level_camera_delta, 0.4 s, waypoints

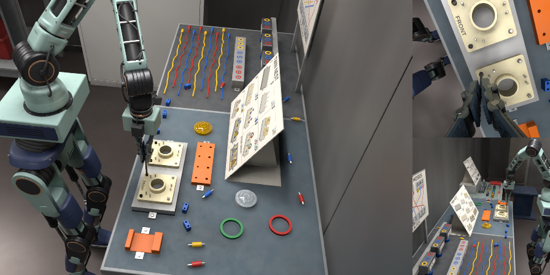R -152 868 796, 0 100 -1, 98 0 -18, 4. Base. Camera 1001, 3 70 71, 100 -4 0

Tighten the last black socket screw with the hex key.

R502502500500608499496 B500500500
